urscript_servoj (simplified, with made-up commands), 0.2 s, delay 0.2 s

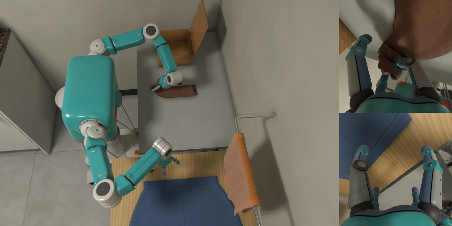R joints 76 98 -58 120 107 -92 -48, 378 -397 144, 0 0 -100, 0 100 0, 126, tips 0 -73 123, 72 0 123, 0 72 123, -72 0 123. L joints 103 35 -98 91 -64 100 22, 396 166 45, -37 43 -82, 53 -63 -57, 0, tips 0 1 119, 68 0 123, 0 -13 126, -68 0 123. Torso joints 310. Camera 379 -842 1429, 4 50 -87, 100 -8 -1
right: servoj([1.3285, 1.7041, -1.0047, 2.0880, 1.8713, -1.6062, -0.8354])
right: rq_move(0)
right: set_thumb([0.000, -0.073, 0.123])
right: set_index([0.072, 0.000, 0.123])
right: set_middle([0.000, 0.072, 0.123])
right: set_ring([-0.072, 0.000, 0.123])
left: servoj([1.7941, 0.6182, -1.7061, 1.5911, -1.1217, 1.7492, 0.3757])
left: rq_move(255)
left: set_thumb([0.000, 0.001, 0.119])
left: set_index([0.068, 0.000, 0.123])
left: set_middle([0.000, -0.013, 0.126])
left: set_ring([-0.068, 0.000, 0.123])
set_torso([0.310])

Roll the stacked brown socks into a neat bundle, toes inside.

left: servoj([1.7694, 0.5558, -1.7132, 1.5055, -1.1460, 1.7402, 0.3513])
left: set_thumb([0.000, -0.007, 0.113])
left: set_middle([0.000, -0.002, 0.121])
